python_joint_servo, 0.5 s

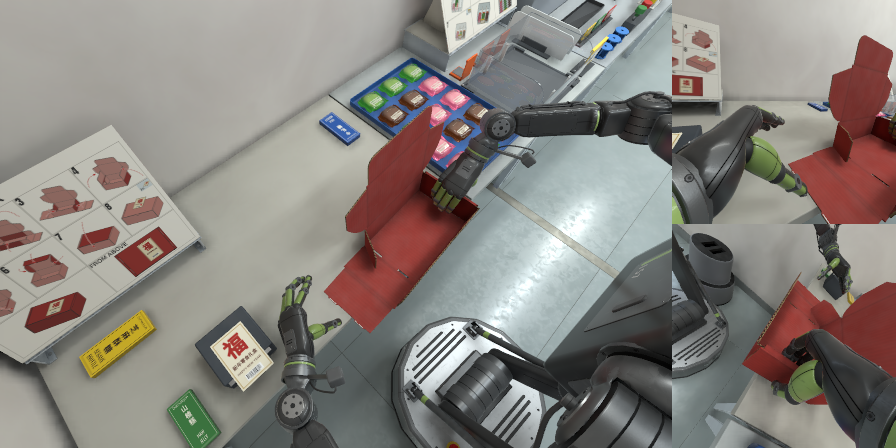R joints 58 45 -77 92 101 -60 -65, 427 -134 821, 0 1 -100, -15 99 1, 29, tips 15 25 124, 21 69 125, 4 69 125, -12 70 121, -28 71 109. L joints -14 53 -2 93 140 -35 -48, 435 306 859, 25 -79 -56, -92 -1 -39, 96, tips 16 12 123, 21 -101 126, 4 -106 126, -12 -107 122, -28 -105 102. Torso joints 435. Base. Camera 249 422 1597, 37 -31 -87, -64 -77 0
right.servo_j([1.013, 0.794, -1.347, 1.607, 1.769, -1.048, -1.130])
right.gripper.move(0.029)
right.move_thumb(0.015, 0.025, 0.124)
right.move_index(0.021, 0.069, 0.125)
right.move_middle(0.004, 0.069, 0.125)
right.move_ring(-0.012, 0.070, 0.121)
right.move_little(-0.028, 0.071, 0.109)
left.servo_j([-0.245, 0.921, -0.042, 1.625, 2.441, -0.605, -0.842])
left.gripper.move(0.096)
left.move_thumb(0.016, 0.012, 0.123)
left.move_index(0.021, -0.101, 0.126)
left.move_middle(0.004, -0.106, 0.126)
left.move_ring(-0.012, -0.107, 0.122)
left.move_little(-0.028, -0.105, 0.102)
torso.move(0.435)
base.move(0.000, 0.000, 0.000)

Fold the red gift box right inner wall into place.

right.servo_j([1.085, 0.845, -1.304, 1.701, 1.786, -1.112, -1.010])
right.move_index(0.021, 0.068, 0.125)
right.move_little(-0.028, 0.072, 0.109)
left.servo_j([-0.245, 0.922, -0.042, 1.626, 2.440, -0.604, -0.842])
left.move_thumb(0.015, 0.012, 0.123)
left.move_index(0.021, -0.106, 0.124)
left.move_ring(-0.012, -0.106, 0.122)
left.move_little(-0.028, -0.104, 0.102)
